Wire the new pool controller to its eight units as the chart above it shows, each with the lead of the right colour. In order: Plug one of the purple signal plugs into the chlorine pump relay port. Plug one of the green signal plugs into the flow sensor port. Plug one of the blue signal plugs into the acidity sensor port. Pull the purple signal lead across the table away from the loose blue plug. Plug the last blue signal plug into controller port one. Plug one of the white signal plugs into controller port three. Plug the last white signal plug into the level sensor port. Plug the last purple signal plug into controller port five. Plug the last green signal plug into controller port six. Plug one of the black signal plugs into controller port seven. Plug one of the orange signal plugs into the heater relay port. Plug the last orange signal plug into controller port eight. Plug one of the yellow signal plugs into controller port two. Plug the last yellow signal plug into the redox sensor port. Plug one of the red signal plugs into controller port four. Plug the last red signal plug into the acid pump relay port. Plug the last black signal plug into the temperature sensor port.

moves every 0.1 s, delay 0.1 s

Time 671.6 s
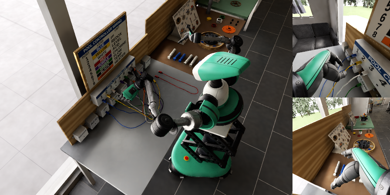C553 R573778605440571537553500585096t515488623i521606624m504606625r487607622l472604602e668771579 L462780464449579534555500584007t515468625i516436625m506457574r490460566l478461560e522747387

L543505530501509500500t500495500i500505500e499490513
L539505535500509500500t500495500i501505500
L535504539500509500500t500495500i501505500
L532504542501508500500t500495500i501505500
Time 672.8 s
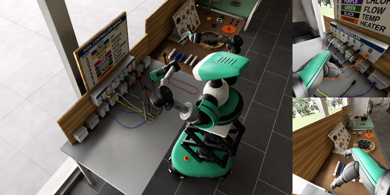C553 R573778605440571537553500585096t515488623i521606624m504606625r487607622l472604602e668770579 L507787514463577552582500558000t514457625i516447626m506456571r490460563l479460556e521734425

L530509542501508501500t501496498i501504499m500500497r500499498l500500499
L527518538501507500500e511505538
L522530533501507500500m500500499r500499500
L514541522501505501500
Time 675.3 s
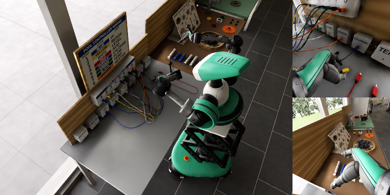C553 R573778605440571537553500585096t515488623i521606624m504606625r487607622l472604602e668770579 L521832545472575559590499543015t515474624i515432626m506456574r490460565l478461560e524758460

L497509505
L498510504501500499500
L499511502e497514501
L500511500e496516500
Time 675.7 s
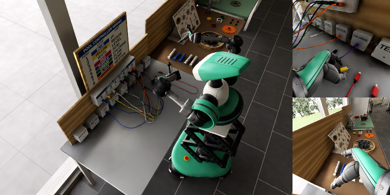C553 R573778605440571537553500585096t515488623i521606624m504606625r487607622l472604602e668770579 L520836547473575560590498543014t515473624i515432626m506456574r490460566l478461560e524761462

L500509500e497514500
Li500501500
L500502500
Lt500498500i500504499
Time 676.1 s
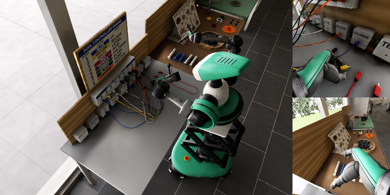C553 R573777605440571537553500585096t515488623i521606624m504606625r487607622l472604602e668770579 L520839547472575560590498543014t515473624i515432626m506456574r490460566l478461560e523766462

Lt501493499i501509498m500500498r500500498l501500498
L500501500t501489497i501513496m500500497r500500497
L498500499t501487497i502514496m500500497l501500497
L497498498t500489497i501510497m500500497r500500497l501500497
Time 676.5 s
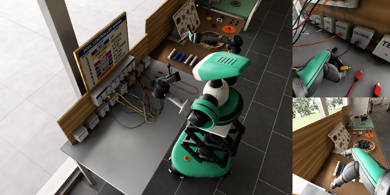C553 R573778605440571537553500585096t515488623i521606624m504606625r487607622l472604602e668770579 L520840547473575560590498543003t516467623i516441624m506456572r490460563l479461558e523766462

Lt499495499i500505499m500500497r500500497
Lt499498500i500502500m500500497l500500498
L500499500m500500497r500500497l500500498
Lt500497499i500503499m500500497l500500498
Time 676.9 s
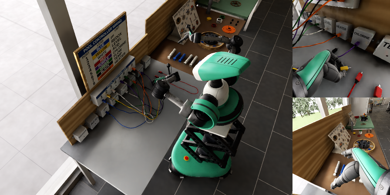C553 R573777605440571537553500585096t515488623i521606624m504606625r487607622l472604602e668770579 L519839547473575560590498543004t515467623i516441624m506456568r491460560l479461555e523766461

Lt500496499i500504499m500500497r499499498l500499498
hold
Lm500499498l500499499
Lr500498499l500499499
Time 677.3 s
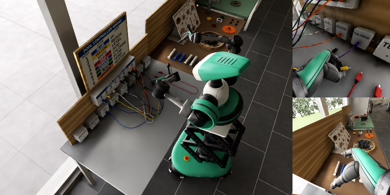C553 R573778605440571537553500585096t515488623i521606624m504606625r487607622l472604602e668770579 L519839547473575560590498543004t515467623i516441624m506455565r490459558l479460553e523766461

L500498500
L501490499
L501478499
L501461498
L501446498
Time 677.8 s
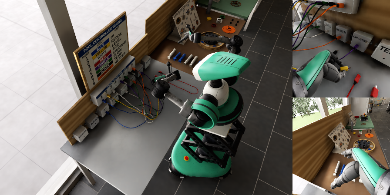C553 R573778605440571537553500585096t515488623i521606624m504606625r487607622l472604602e668770579 L519833547473575560590498543004t515467623i516441624m506455564r490458557l478459552e522763460

L503435498t501495499i501505499
L502431497t501493498i501506498
L502429497t501492498i501508498m500500499r500499499
L502429497t501490498i502509497l500499499
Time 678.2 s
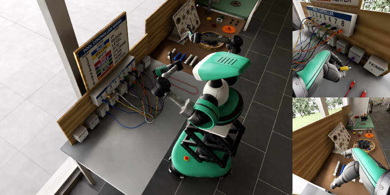C553 R573778605440571537553500585096t515488623i521606624m504606625r487607622l472604602e668770579 L520805545473575560590498543003t515466623i516441625m506455564r490458557l478459552e522751454

L501429496t501489497i502511496
L498432491t501488496i502512495
L488444475500497500500t501490497i501510497m500500499
L477459459500494500500t501492497i501508497
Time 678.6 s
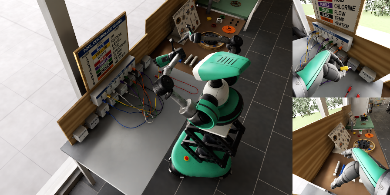C553 R573778605440571537553500585096t515488623i521606624m504606625r487607622l472604602e668770579 L519776542472575560590498544003t515466624i516442624m507455563r490457556l478458551e525739447

L468479447500493500500t501493498i501506498
L464495442500492500500t501492497i501508497
L463504441500491500500t501490497i502510497
L463506441499491500500t501489496i502511496e492509446
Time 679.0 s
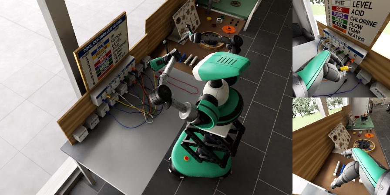C553 R573778605440571537552500585096t515488623i521606624m504606625r487607622l472604602e668770579 L506768519466575557585498553003t516466623i516442625m507455562r490457556l478458551e520737427

L464506440499491500500t501488496i502512495
L464506440500491500500t501487496i501513495
L463506441500491500500
L463506441500491499500
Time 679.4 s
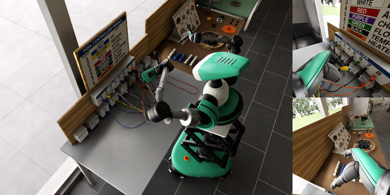C553 R573777605440571537553500585096t515488623i521606624m504606625r487607622l472604602e668771579 L489770493459575552577498563002t515466623i516442624m507455562r490457556l478458551e518742404

L464506441500491499500e509522453
L464505442500491500500e512522456
L464504442499491500500e514523459
L463505442499491500500
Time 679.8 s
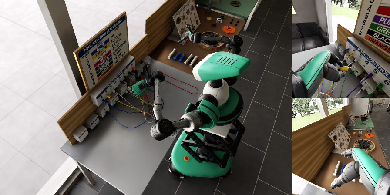C553 R573777605440571537552500585096t515488623i521606624m504606625r487607622l472604602e668770579 L475772471454575548570498571002t515466623i516442624m507455562r490457556l478458551e521752383

L463505443500491500500
L463506443500491500500
L463508442500492500500
L463511443500492501500
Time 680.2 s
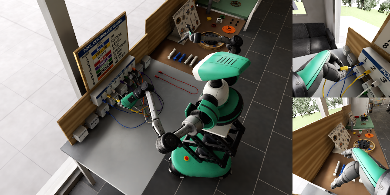C553 R573778605440571537553500585096t515488623i521606624m504606625r487607622l472604602e668770579 L457775442448575540559498581002t515466623i516442624m507455562r490457556l478458551e527763369

L464515444500493501500
L464520445500493500500
L465525446501494500500
L465529448501494501500
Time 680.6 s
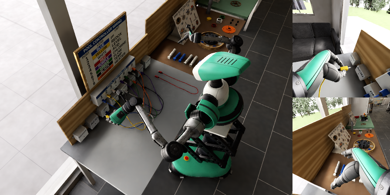C553 R573777605440571537553500585096t515488623i521606624m504606625r487607622l472604602e668770579 L441782417445576535551498586002t515466623i516442624m507455562r490457556l478458551e534772362

L465536454500495501500
L465543463500496501500
L468552482500497501500
L472558501
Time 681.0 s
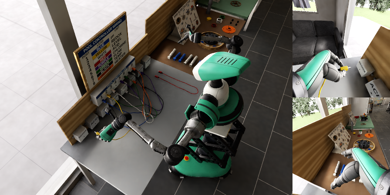C553 R573777605440571537553500585096t515488623i521606624m504606625r487607622l472604602e668770579 L427799399442575531545497589002t516466623i516442624m507455562r490457556l478458551e537776359

L476557512500499500500e479494517
L480551514e477492520
L482540514e478493522
L484532513e481498521
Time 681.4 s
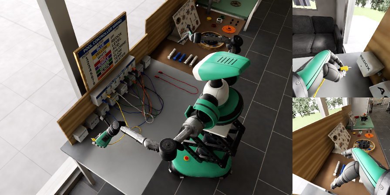C553 R573778605440571537553500585096t515488623i521606624m504606625r487607622l472604602e668770579 L417822403442576531544498590002t515466623i516442624m507455562r490457556l478458551e530774365

L484520513500500501500e483501520
L485510512
L490502508
L495500504
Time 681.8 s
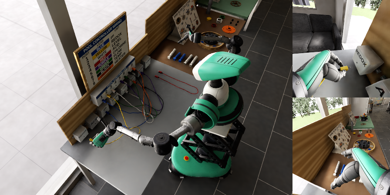C553 R573777605440571537553500585096t515488623i521606624m504606625r487607622l472604602e668770579 L410829407442575531545498589002t516466623i516442624m507455562r490457556l478458551e522773373

L497499502t500492498i501508498r499500499
L498500502t500496499i501504499
Lm500500501r499500500
Lr500500501l501501501
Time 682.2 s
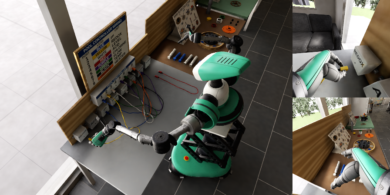C553 R573778605440571537553500585096t515488623i521606624m504606625r487607622l472604602e668770579 L409829408442575531545498589003t515466624i516441625m507455562r490457556l478458551e521773375

Lt500495499i500506499m500500502
L500499500
L500498500
L498494499498500499500t500493499i501507498
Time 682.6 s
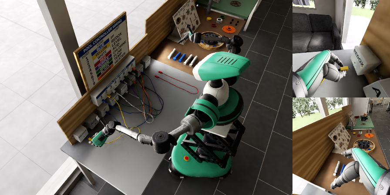C553 R573778605440571537553500585096t515488623i521606624m504606625r487607622l472604602e668770579 L409829408442575531545498589004t515467624i516441625m507455564r490457557l478459552e521773376

L496490498497500499500
L494489498497500499500
L495491497497500499500
L497494498
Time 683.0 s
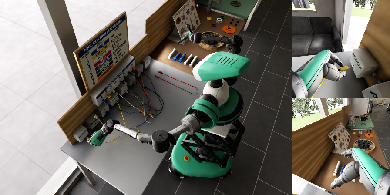C553 R573778605440571537553500585096t515488623i521606624m504606625r487607622l472604602e668770579 L407826407443577528545501589003t515466625i516441625m507455564r490457557l479459552e520772377

hold
hold
hold
L498498501500500499500
L497497502500501498500
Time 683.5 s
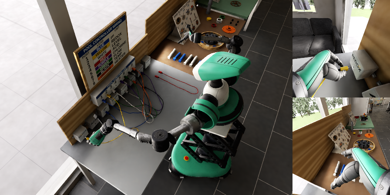C553 R573778605440571537553500585096t515488623i521606624m504606625r487607622l472604602e668770579 L407825407443577527545502589003t515466625i516441625m507455564r490457557l479459552e520772377

L497498502500501497500
L498498500
L497499501
L496499502
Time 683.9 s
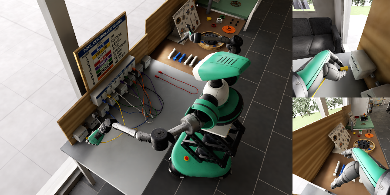C553 R573778605440571537553500585096t515488623i521606624m504606625r487607622l472604602e668770579 L405824408446579528545500589003t515466625i516441625m507455564r490457557l479459552e519772379

L496499503
L497499502
L497500503500499500500
L496500503
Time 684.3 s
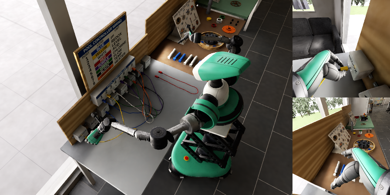C553 R573778605440571537553500585096t515488623i521606624m504606625r487607622l472604602e668770579 L404824409446579528546500589003t515466625i516441625m507455564r490457557l479459552e518771381

hold
Lt503492497i502509497
Lt504490497i502510497m500500499
L499500501t504488496i502512496r500500499l500499499
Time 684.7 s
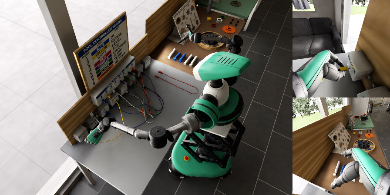C553 R573777605440571537553500585096t515488623i521606624m504606625r487607622l472604602e668770579 L403824409446579527545500589003t514466624i516442625m507455564r490457557l479459552e517771382

Lt503487496i502513495
Lt504482494i503518493
L497501503500499500500t505471487i505529485l500500501
L495501505t507464482i507535480
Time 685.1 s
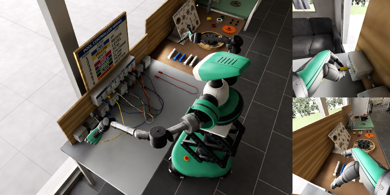C553 R573777605440571537553500585096t515488623i521606624m504606625r487607622l472604602e668770579 L403824409446579527545500590002t514466624i516442625m507455563r490457556l478458551e517771382

L494501507499498500500i506535479l501500500
L494501509499498501500i507536479
L494502509500498501500l500500499
L495502509500498500500t510465482m500500499
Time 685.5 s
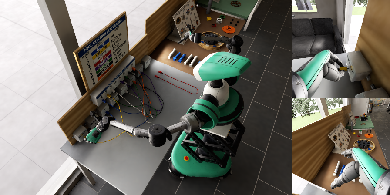C553 R574777605440571537553500585096t515488623i521606624m504606625r487607622l472604602e668770579 L402824410445580524541501591000t512464623i516442625m507455563r490457556l478458551e515771386

hold
L494503508
L494502507
Lt513466482i508535479
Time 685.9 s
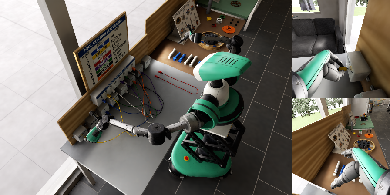C553 R574777605440570537553500585096t515488623i521606624m504606625r487607622l472604602e668770579 L402825410444580522539501592000t510463623i516442625m507455563r490457556l478458551e514771387

L495501507t510466482i508536479
hold
hold
hold
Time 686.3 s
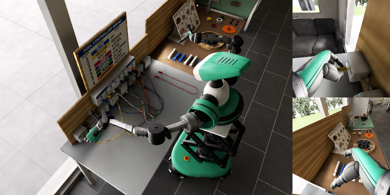C553 R574777605440571537553500585096t515488623i521606624m504606625r487607622l472604602e668770579 L401824410444580522539501592000t509463623i516442625m507455563r490457556l478458551e514771388

hold
hold
L497501503501505500500
L499501500502508500500
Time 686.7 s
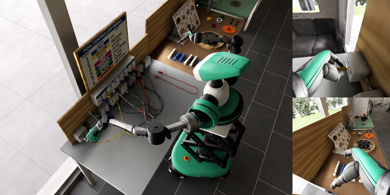C553 R574777605440571537553500585096t515488623i521606624m504606625r487607622l472604602e668770579 L401824410444580523539501592000t508462622i516442625m507455563r490457556l478458551e514771388

L500501500
L501501501
L500500502500502500500
L500500502
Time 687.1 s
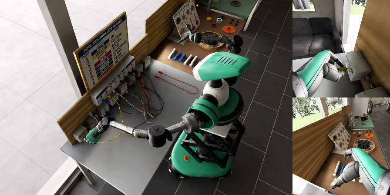C553 R574777605440571537553500585096t515488623i521606624m504606625r487607622l472604602e668770579 L402825410446579527545500589000t510463623i516442625m507455562r490457556l478458551e516772384

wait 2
Lt508472487i506530485
Lt507479492i504522490r500499499
Lt506485495i503517493
Lt506488497i502514495
Lt504491497i500511496
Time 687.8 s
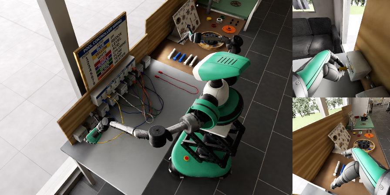C553 R573777605440571537553500585096t515488623i521606624m504606625r487607622l472604602e668770579 L402825410446579527545500589001t512464623i517442625m507455562r490456555l478458551e516772384

Lt504492498i501509497
Lt504493498i501507498
Lt504490497i502510497m500500502r500501501l501501501
L500500502500499500500t505478492i504521492m500500503r500501502l501501502
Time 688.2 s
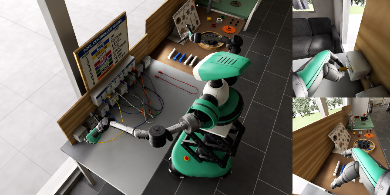C553 R573777605440571537553500585096t515488623i521606624m504606625r487607622l472604602e668770579 L402825410446580528546500589002t512466624i516442625m507455562r490456555l478458551e516772384

L500500503500498500500t507466484i507533483m500500502
Lt507464482i505536479l501500500
L499499504i501536478m500500499r500500499l500499499
L498500504500499500500t509464482i506536479m500500498
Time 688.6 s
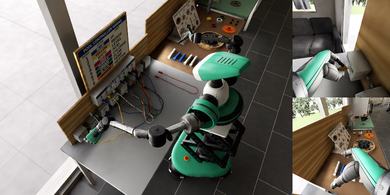C553 R573777605440571537553500585096t515488623i521606624m504606625r487607622l472604602e668770579 L402825410445579526544500590000t510463623i518442626m507455565r490457557l478459552e516772384

L496500506
L496501509499498500500t511465482
L495502510499498501500
L495502510500498501500
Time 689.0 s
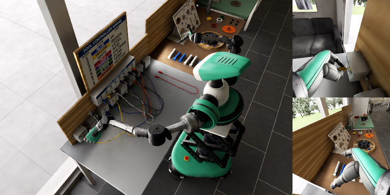C553 R574777605440571537553500585096t515488623i521606624m504606625r487607622l472604602e668770579 L401824410445580524541501591000t507463623i516442625m507455563r490457556l478458551e515772387

L494501509500499500500
L494502508t515466482r500499499
L494503508
L495503508t514467483
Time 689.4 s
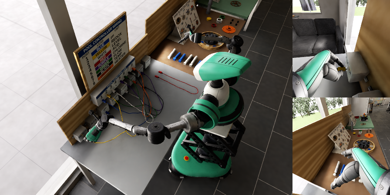C553 R574777605440570537552500585096t515488623i521606624m504606625r487607622l472604602e668770579 L401824411443580521537502593000t506462622i516442625m507455563r490457556l478458551e514772389

L496503510
hold
L495503509
hold
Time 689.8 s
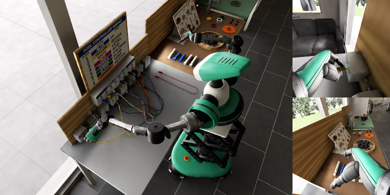C553 R574777605440570537553500585096t515488623i521606624m504606625r487607622l472604602e668770579 L401824411443580521537502593000t505461622i516442625m507455563r490457556l478458551e513772389

hold
hold
L497502505501506500500
L498502501502510500500
L499502501
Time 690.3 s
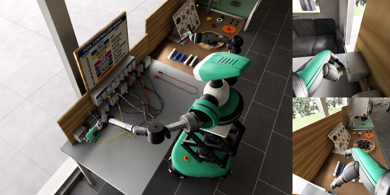C553 R574777605440570537553500585096t515488623i521606624m504606625r487607622l472604602e668770579 L401824411444580523539502592000t505461622i516442625m507455563r490457556l478458551e514772388

L500502502
L500502503
Lt512466482
hold
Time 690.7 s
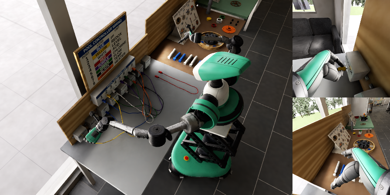C553 R574777605440571537553500585096t515488623i521606624m504606625r487607622l472604602e668770579 L401824410445579527544501590000t507462622i516442625m507455563r490457556l478458551e515772385

hold
Lt506481493i503520492
Lt501500500i500501500
Lt500501500i500499500
L500501502500501499500t501501500i501499500
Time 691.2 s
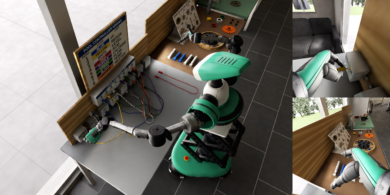C553 R574777605440571537553500585096t515488623i521606624m504606625r487607622l472604602e668770579 L401824410445579527545500590001t506464623i516441626m507455563r490457556l478458551e515772385

Lt501501500i501499500
Lt501502500i500498500
Lt504508500i499493499m500502503r500502504l501502502
L500500500t506508501m500503505r500501503l500501503
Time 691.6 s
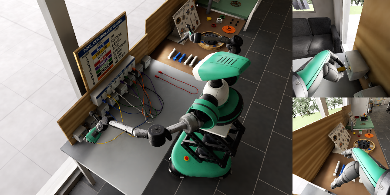C553 R573777605440571537553500585096t515488623i521606624m504606625r487607622l472604602e668770579 L401825411446580527545500589005t507466623i516438626m507455563r490457556l478458551e515772385

Lt506505501i499496499m500501507r500502507l501502506
Lt504502501i499500500m500500506r500500504l500500504
Lt503500501m499498504r500500504l500500502
Lm499499504r500500502l500500502
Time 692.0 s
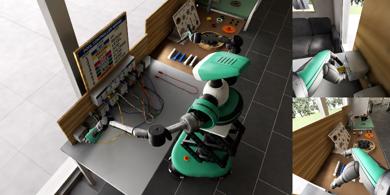C553 R573777605440571537553500585096t515488623i521606624m504606625r487607622l472604602e668770579 L401825411446580527545500589013t513473624i515433625m507457570r490459562l478460557e515772385

Lr500500502
hold
Lm500500501r500501501l501500501
L501500499501501502500m500500501r500501501
L503502498503503504500
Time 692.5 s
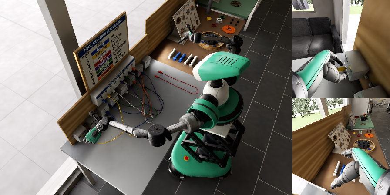C553 R573778605440571537553500585096t515488623i521606624m504606625r487607622l472604602e668770579 L401825411446580527545500589013t515473624i515433625m506457573r490459565l478460558e515772385

L505503496504505506500r500501501l500501501
L506503495505505507500
L506503496504504506500
L504502498503503505500
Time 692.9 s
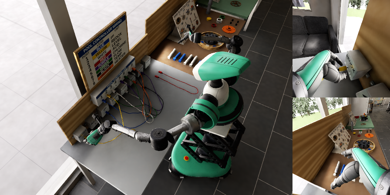C553 R573777605440571537553500585096t515488623i521606624m504606625r487607622l472604602e668770579 L402826410442574534550500586013t515473624i515433625m506457574r490460566l479461559e519773379

L502501499502502503500
hold
hold
hold
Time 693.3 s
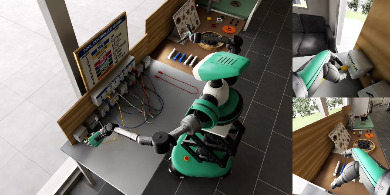C553 R573778605440571537553500585096t515488623i521606624m504606625r487607622l472604602e668770579 L403826409439570538553500585013t515473624i515433625m506457574r490460566l479461560e521774376

Lt500495500i500505500
hold
Lt500495500i500505500
Lt500495500i501505500
Lt500495500i501505500
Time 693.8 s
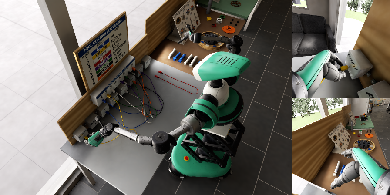C553 R573778605440571537553500585096t515488623i521606624m504606625r487607622l472604602e668770579 L403826409440570538553500585006t515468625i515438625m506457574r490460566l479461560e521774376

Lt500495500i500502500
Lt500496499i500504499
Lt501491496i501510496m500500498r500499498l500499498
Lt502486495i503516494m500500497r500500497l501500497
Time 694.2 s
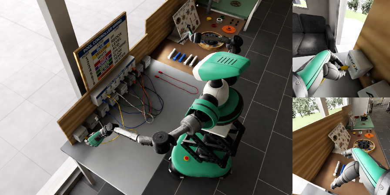C553 R573778605440571537553500585096t515488623i521606624m504606625r487607622l472604602e668770579 L403826409439570538553500585003t515465625i515439626m506457574r490460566l479461560e521774376

Lt502485495i503516494m500500497l501500497
Lm500500497r500500497l501499497
Lt501485495m500500497r500500497l501500497
Lm500500497l500500498
